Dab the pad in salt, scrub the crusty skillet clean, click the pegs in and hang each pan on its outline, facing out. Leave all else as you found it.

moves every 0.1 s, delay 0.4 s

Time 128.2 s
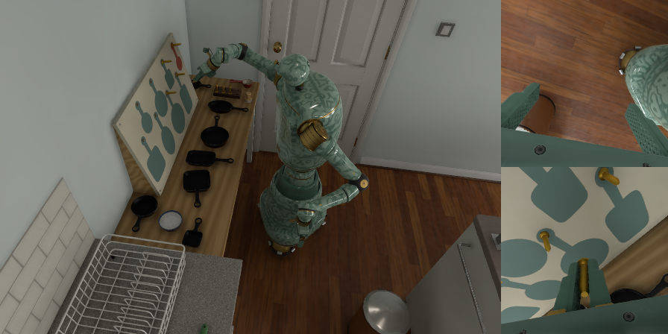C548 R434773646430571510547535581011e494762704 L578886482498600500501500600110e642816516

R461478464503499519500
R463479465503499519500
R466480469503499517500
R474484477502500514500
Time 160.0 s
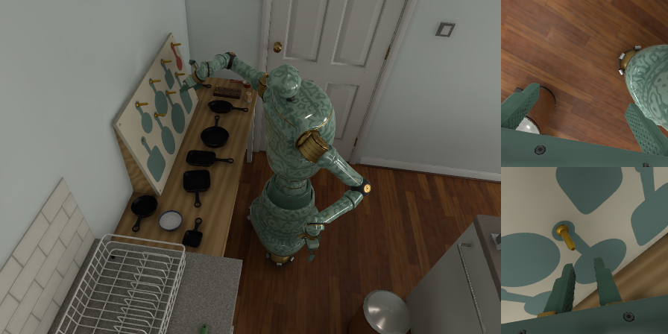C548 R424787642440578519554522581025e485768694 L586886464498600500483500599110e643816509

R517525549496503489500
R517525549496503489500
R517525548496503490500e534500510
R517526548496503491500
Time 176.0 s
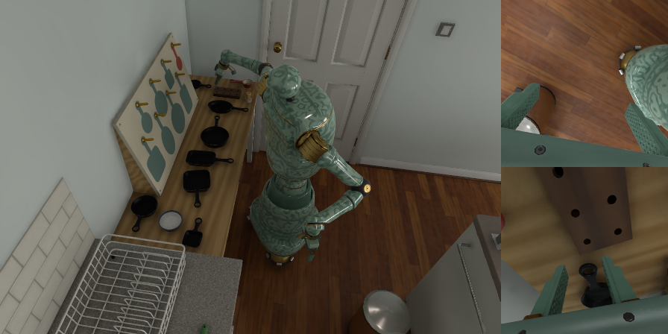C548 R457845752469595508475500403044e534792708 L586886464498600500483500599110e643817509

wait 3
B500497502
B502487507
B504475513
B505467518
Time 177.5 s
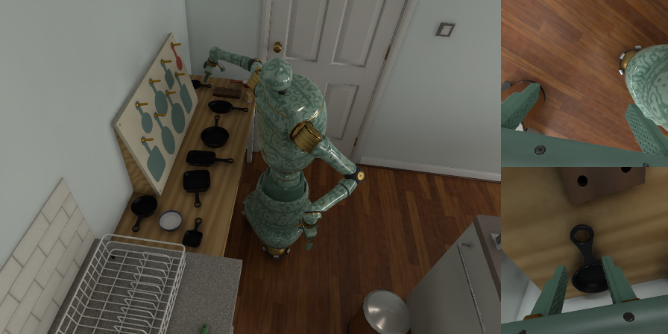C548 R438846758469595506481500402044e518792719 L585886479498600499477500597110e639817526

hold
R495507500
R489516501500499500500
R485523501500498500500
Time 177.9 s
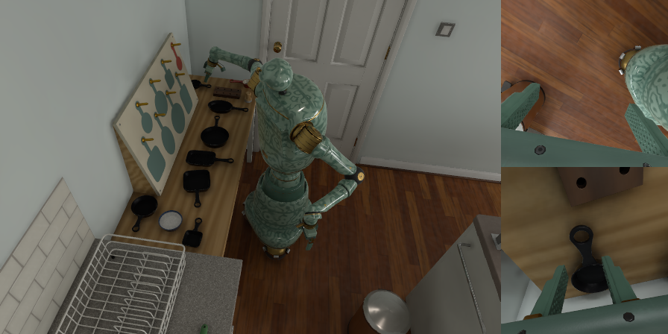C548 R438845758469595506481500402044e519792719 L585886479498600500477500597110e639817526

R485525501
R487522501
R490516501
R491511501
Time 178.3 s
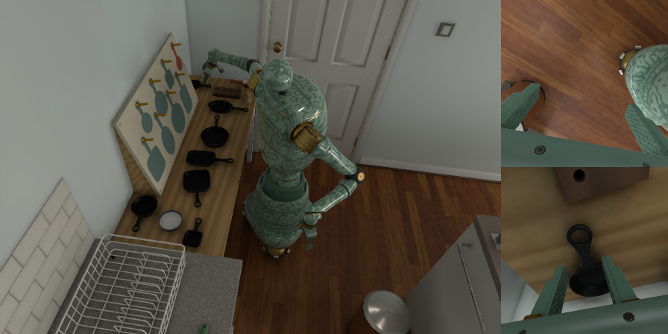C548 R434851758468595506483500402044e514793718 L585886479498600500477500597110e639817526

R492508501
R493507501
R496507501
R498505500500500501500
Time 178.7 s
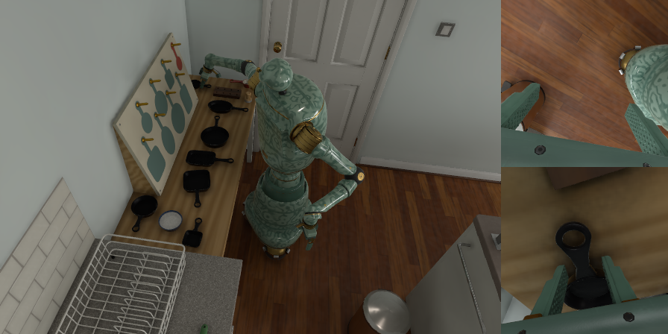C548 R430859759468595506483500401044e507794716 L585886479498600500477500597110e639817526

hold
hold
hold
R498505501500500500460
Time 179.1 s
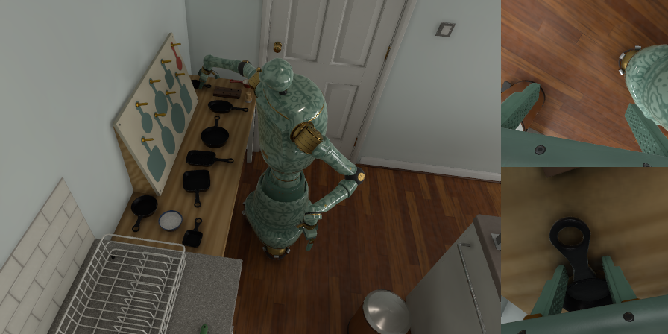C548 R428861759468595506483500401044e503795715 L585886479498600500477500597110e639817526

R498505501500500500460
R499505501500500500472
R499505500
R499504500
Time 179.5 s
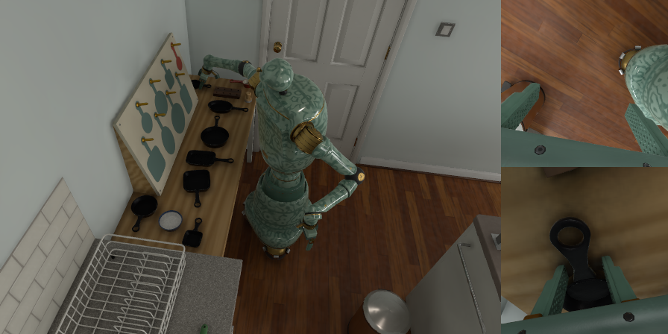C548 R428861759468595505483500401028e503795715 L585886479498600500477500597110e639817526

R499496500
R500487499
R502477498500499500500e509495504
R506472496500496499500e512495503
R513474492500491497500
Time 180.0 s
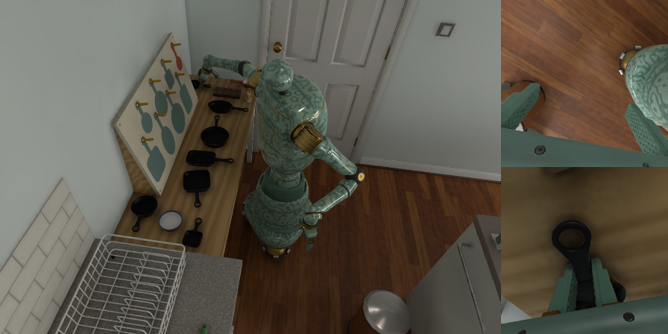C548 R428861759468595505484500401019e503794715 L585886479498600500477500597110e639817526

R519478488500487495500
R522480486500484494500
R522480483500482494500
R521481481500482494500
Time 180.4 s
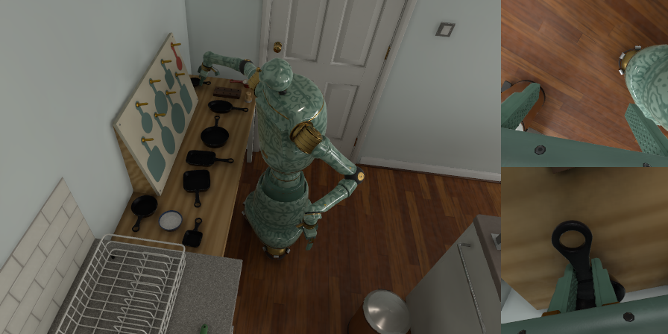C548 R429852758470595504488500401019e508792717 L585886479498600500477500597110e639817526

R520481480501482494500
R519482479501481494500e513497502
R518482478501481494500
R516483478502482495500
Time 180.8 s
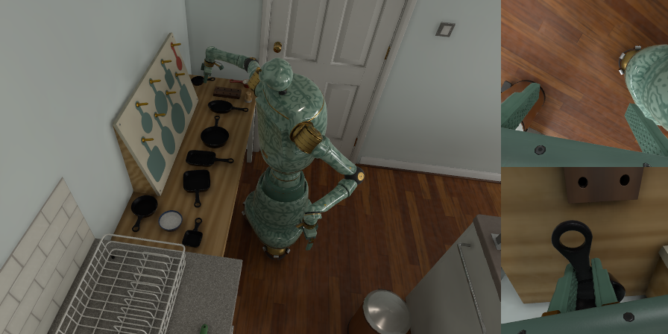C548 R438844752478598498512501401019e516790719 L585886479498600500477500597110e639817526

R514483476502482495500
R513484475502481495500
R512485474503481495500e508495501
R510486473503481496500
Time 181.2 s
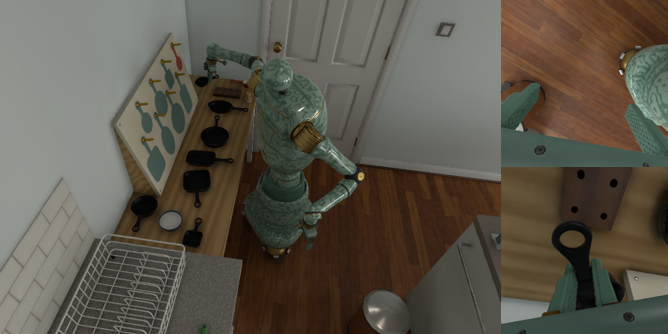C548 R446837743488599496538500407019e521788720 L585886479498600500477500597110e639817526

R508486471503481496500
R507486470503482496500
R506486469503481496500e499492501
R505487469503481497500
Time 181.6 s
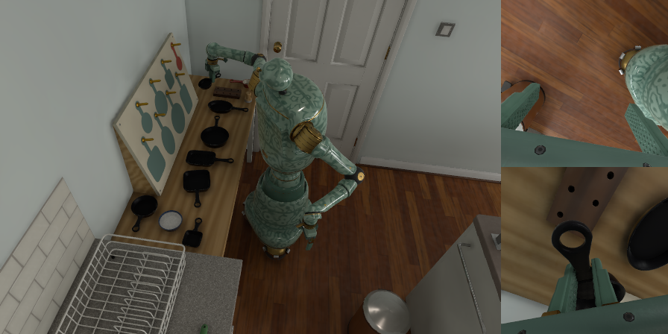C548 R451831732496600498561501421019e525785721 L585886479498600500477500597110e639817526

R503487468504482497500
R501487467504481497500
R500488466504481497500
R499488465504481498500e487493501
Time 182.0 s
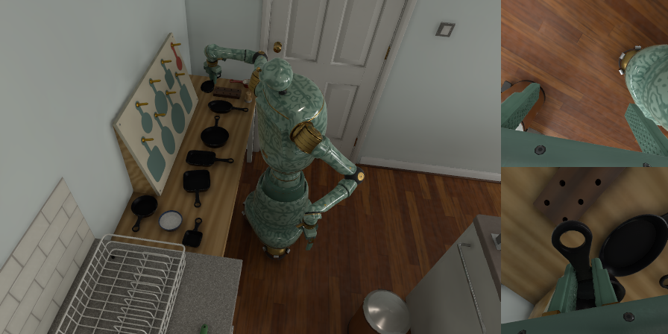C548 R454826720502600503581500441019e525781721 L585886479498600500477500597110e639817526

R498488464505481499500e481494499
R496488463505482499500e477492499
R495489462504482499500
R493489462504481499500
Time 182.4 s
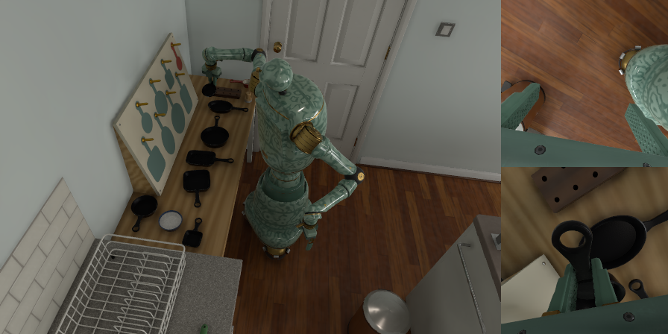C548 R454822706504599511594500465019e520776722 L585886479498600500477500597110e639817526

R492489462505481500500
R491488460505482500500
R490488459505482500500
R488488459505482501500
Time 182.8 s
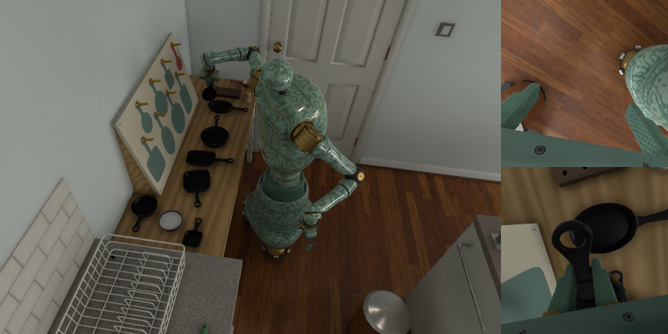C548 R453817691501598519600500491019e509772721 L585886479498600500477500597110e639816526

R487488458505482502500
R486487457505482502500
R485486457505482502500
R484486456505481503500
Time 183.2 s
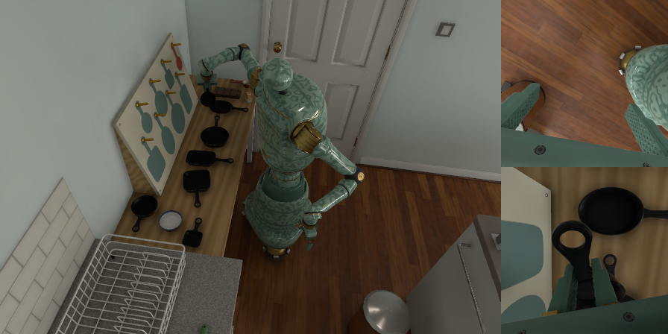C548 R449813674495596527598500519019e492768716 L585886479498600500477500597110e639816526

R483485455505482503500e460486466
R482484455505482504500e465478464
R481481455505482505500e470475463
R480481454505482505500e473473461
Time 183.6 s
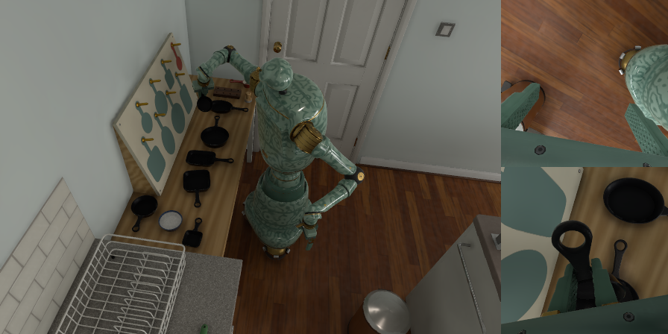C548 R442808656484594532590500544019e473768704 L585886479498600500477500597110e639816526

R479480454505482506500e479473460
R478479454505483506500e483473460
R477477455505483507500e486478460
R476474455505483508500e488484462
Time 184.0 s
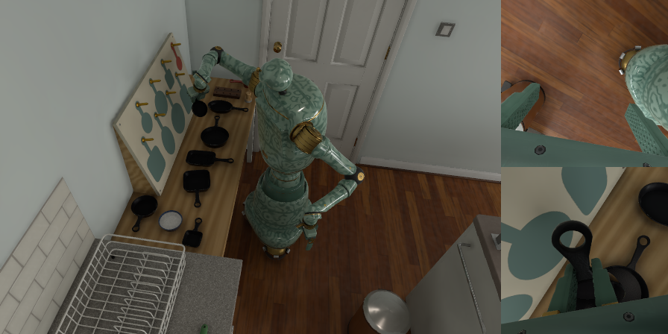C548 R434801636470589533575500566019e459758687 L585886479498600500477500597110e639817526

R476473455505483509500
R475470456505483510500
R475468457504484511500
R475464459503485512500
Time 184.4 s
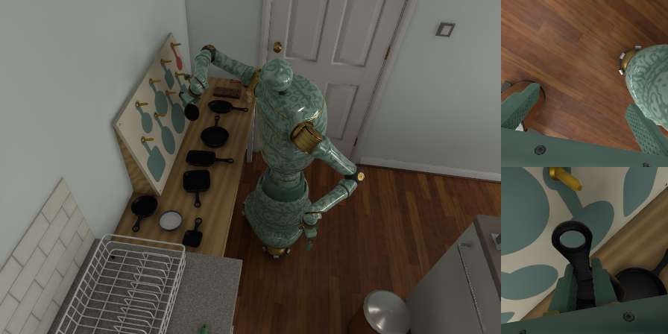C548 R425793617454583531556500583019e453748670 L585886479498600500477500597110e639817526

R476462462504486512500e496499474
R477460466504487513500e497498475
R479460469502488513500e497501479
R484468478501491510500
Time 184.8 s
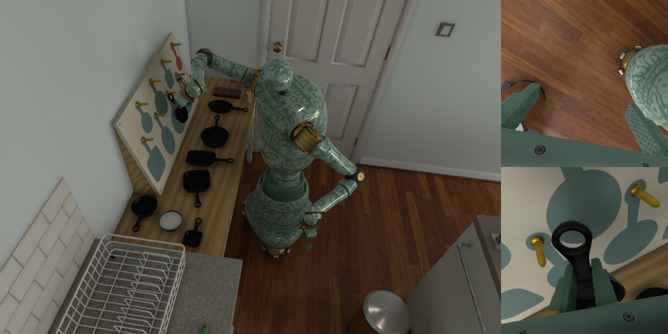C548 R414780598436573524535500594019e449747656 L585886479498600500477500597110e639817526

R489478487501494507500
R493487495
R498495499500499502500
hold
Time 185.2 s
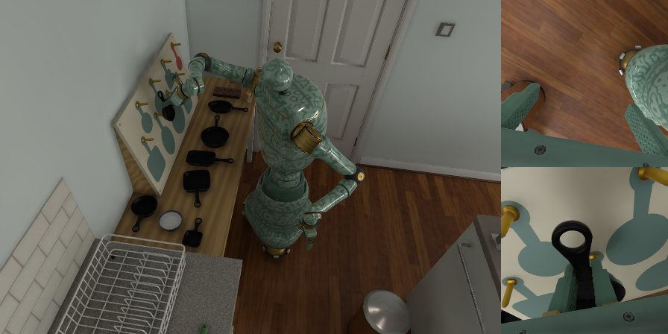C548 R405765583421560514517500598019e448747646 L585886479498600500477500597110e639817526

hold
hold
hold
hold
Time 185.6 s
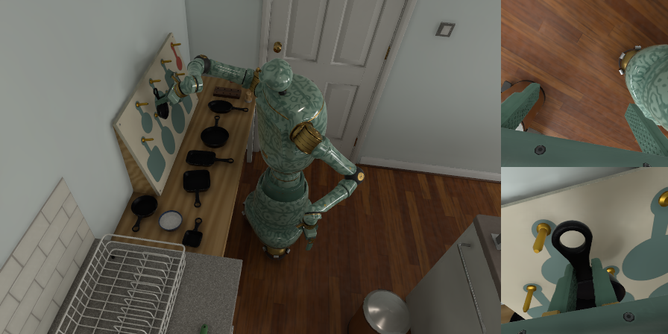C548 R403761581418556511514500599019e448748645 L585886479498600500477500597110e639817526

R501498501
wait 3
R500503492
R498508483500500499500
R496513475500500498500
R495515472500500498500
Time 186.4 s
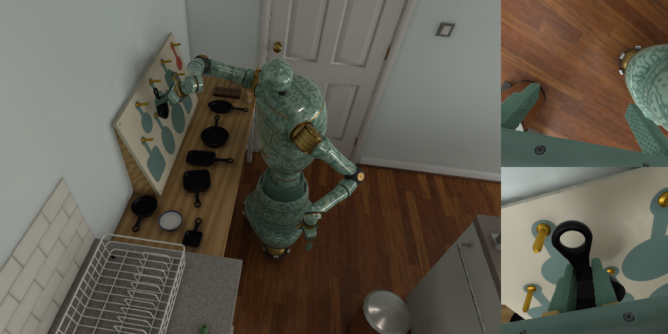C548 R402761581418556511514500599019e448747645 L585886479498600500477500597110e639817526

R491513477500500498500
R487510487
R483507496
R481505501
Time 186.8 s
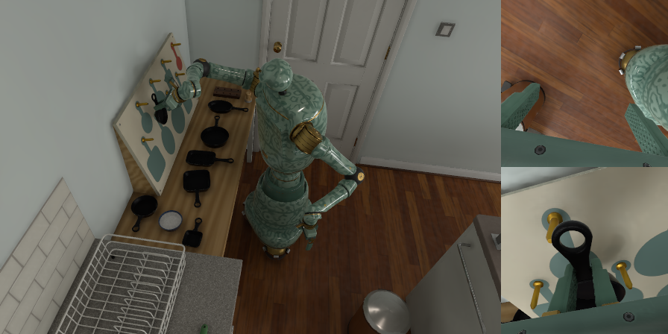C548 R401766572420558512514500599019e447750636 L585886479498600500477500597110e639817526

R480503504
R481504504
R486505503
R491505502
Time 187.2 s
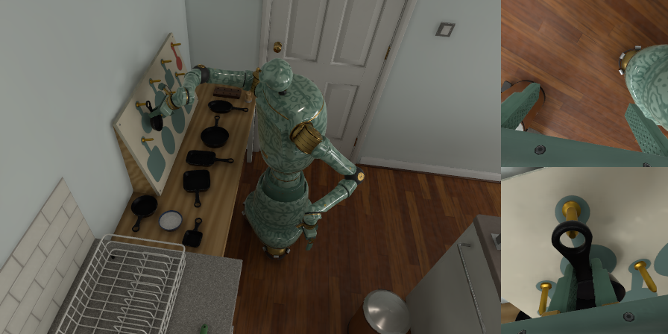C548 R394770569420559512514499599019e447754632 L585886479498600500477500597110e639817526

hold
R499501501
hold
hold
